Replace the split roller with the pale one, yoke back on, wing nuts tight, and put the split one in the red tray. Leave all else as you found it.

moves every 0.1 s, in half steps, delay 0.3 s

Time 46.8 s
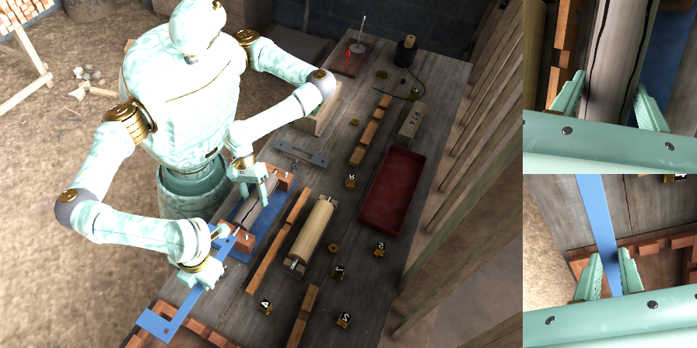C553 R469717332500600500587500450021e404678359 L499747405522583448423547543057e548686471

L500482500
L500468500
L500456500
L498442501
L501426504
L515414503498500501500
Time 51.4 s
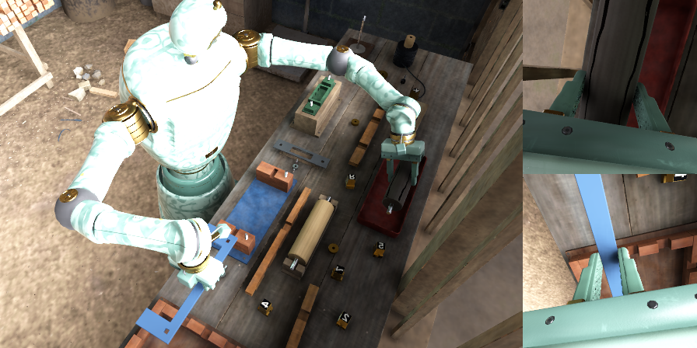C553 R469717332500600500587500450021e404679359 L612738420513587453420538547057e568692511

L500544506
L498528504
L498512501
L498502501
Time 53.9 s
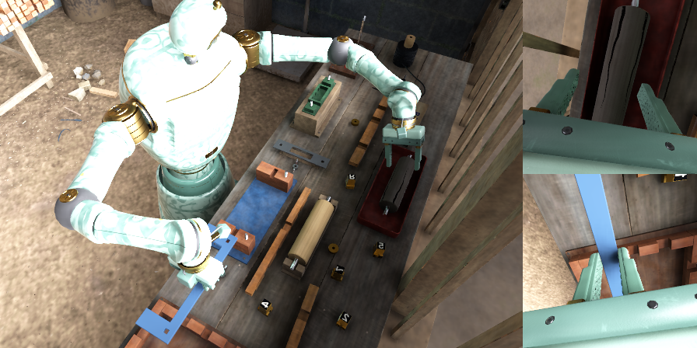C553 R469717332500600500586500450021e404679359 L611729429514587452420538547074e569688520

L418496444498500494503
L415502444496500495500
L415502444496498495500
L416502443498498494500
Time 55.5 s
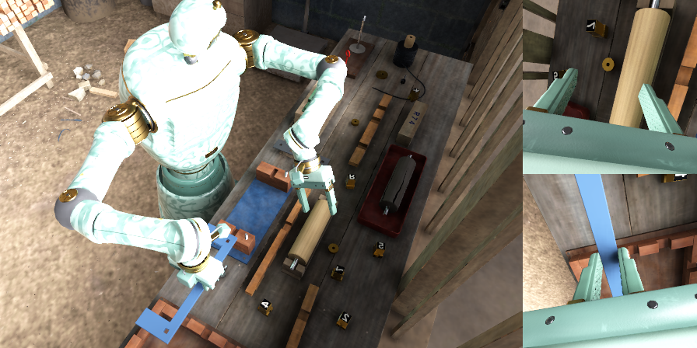C553 R469717332500600500586500450021e404678359 L538728383526581447425552542077e554683479

hold
L498498501
hold
hold
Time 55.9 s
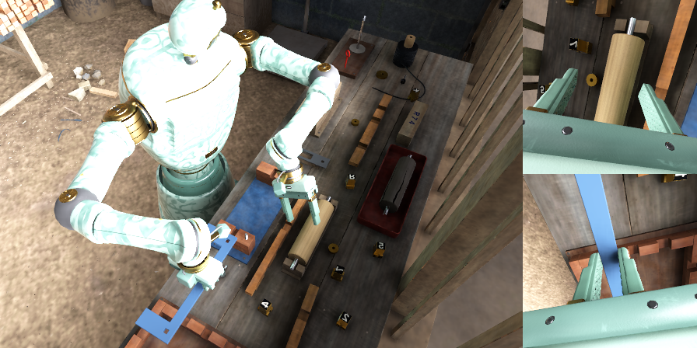C553 R469717332500600500587500450021e404678359 L531730379526581447425552542077e550683474

hold
L501498502
L501500502
L501500502
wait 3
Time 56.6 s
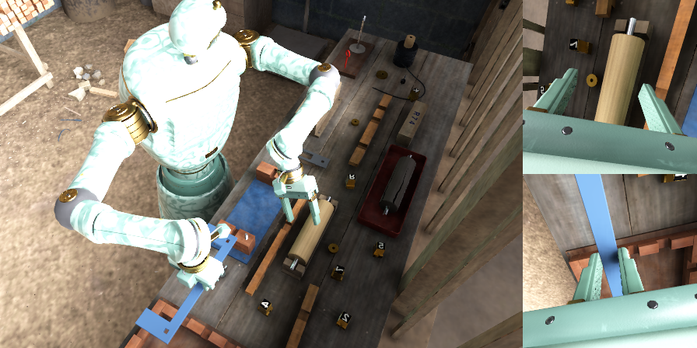C553 R469717332500600500586500450021e404679359 L532730379525581446425551542077e550683474

L506518510
L517540520500500500497
L526558528
L529566528500500500495
L527568513
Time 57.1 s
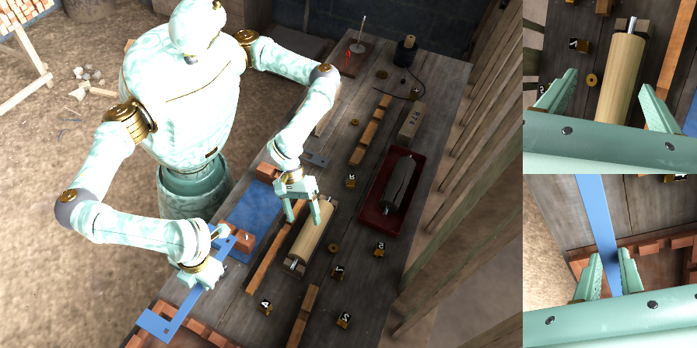C553 R469717332500600500586500450021e404679359 L533733381525581446425552542077e552686476

L523560496
L514540488
L506524489
L503508495
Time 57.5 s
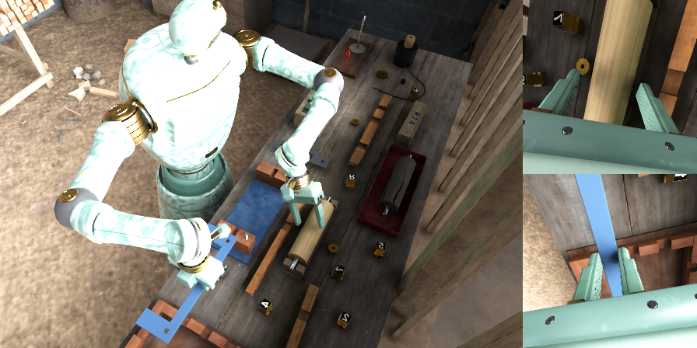C553 R469717332500600500586500450021e404679359 L539747384525581447425551542071e555695479

hold
L500498500
L498498501499500498460
L498498501500500500460
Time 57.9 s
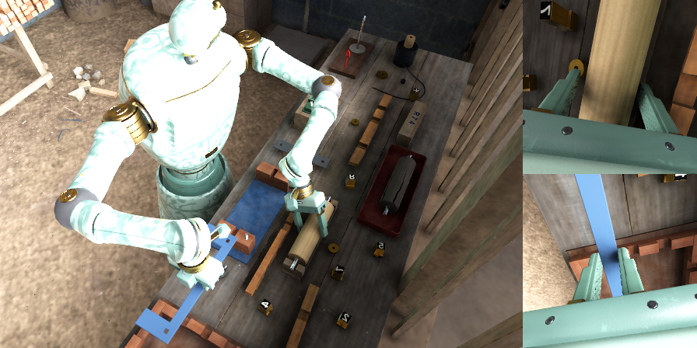C553 R469717332500600500586500450021e404678359 L541752382525581446425551542071e554697478

L500498500500500500460
L500498500500500500490
L498498501500500500490
L498498501500500500490
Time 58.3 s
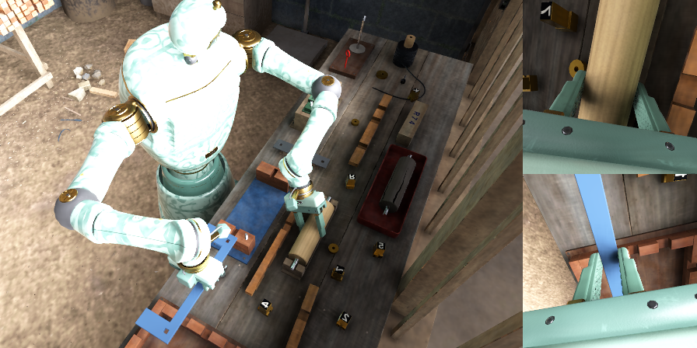C553 R469717332500600500586500450021e404678359 L540752382525581446425551542057e554697478

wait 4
L498492501
L498482501
L500466500
L498452501
L497436503
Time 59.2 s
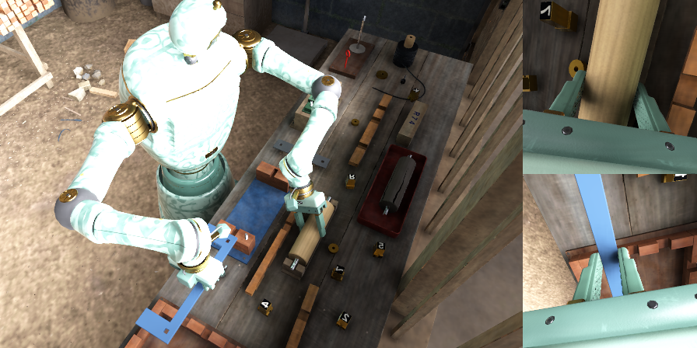C553 R469717331500600500587500450021e404679359 L540752382525581447425551542057e554696478

L495428504
L484420509
L466418519
L441440532498500501500
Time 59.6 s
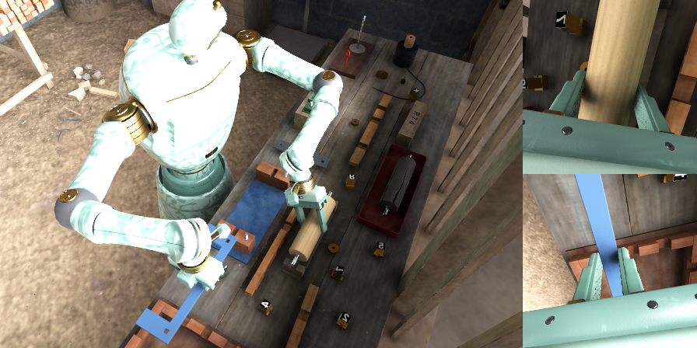C553 R469717331500600500586500450021e404678359 L540741382525581447425551542057e555689479

L420470545500500503500
L411488550503500503500
L408494550
L405496550501500502500
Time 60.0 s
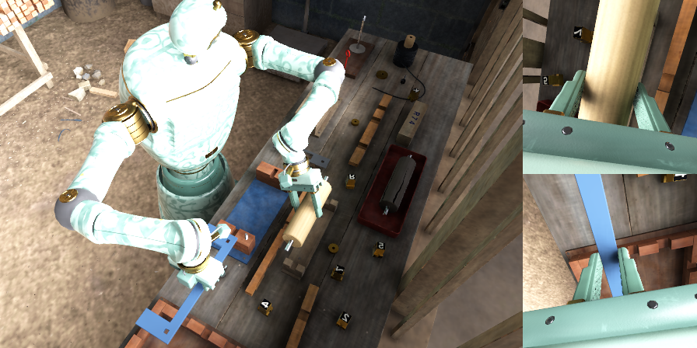C553 R469717332500600500586500450021e404678359 L531728387525581447425551542057e554680480

L408498550501500504500e482494479
L414510547
L426524540
L456538525501502502500
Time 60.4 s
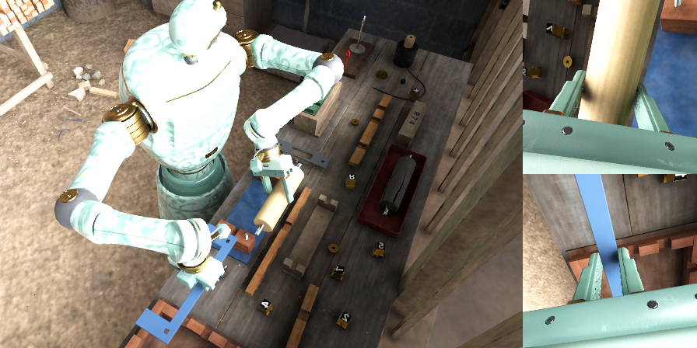C553 R469717332500600500586500450021e404679359 L511727398524582448424549543057e551677476

L482542510
L495526504
hold
L500496503
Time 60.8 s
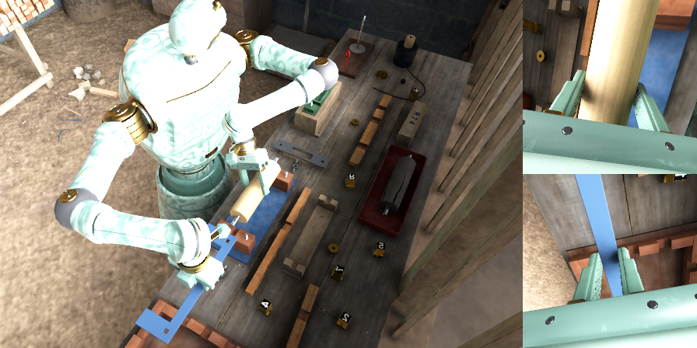C553 R469717332500600500586499450021e404679359 L499734405522583448423547544057e548680472

L500496503
hold
hold
hold
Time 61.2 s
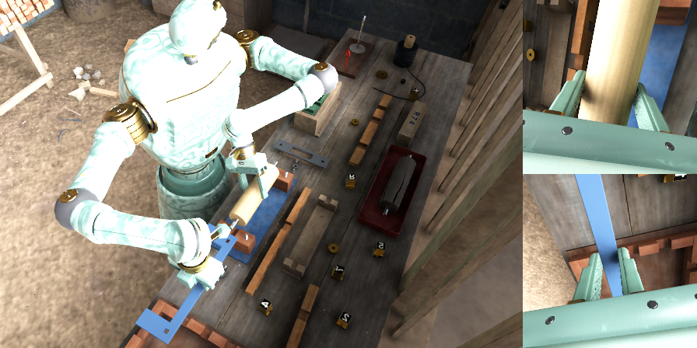C553 R469717332500600500587500450021e404679359 L499736405521583448423547544057e548681472

L500498503
L501506504499498498500
L501516504
L500522503500500500500
L498526501
